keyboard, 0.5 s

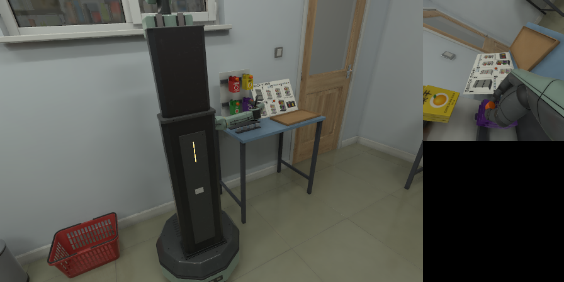R 281 438 1589, -38 -13 92, 86 31 40, 8, tips 21 35 148, 21 72 151, 8 54 76, -14 52 67. Base. Camera 622, -3 43 90, 100 8 0

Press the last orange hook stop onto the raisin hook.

> d15 r1 s34 z7 thumb -1 -7 0 index -1 8 0 middle 0 0 1 ring 0 0 1
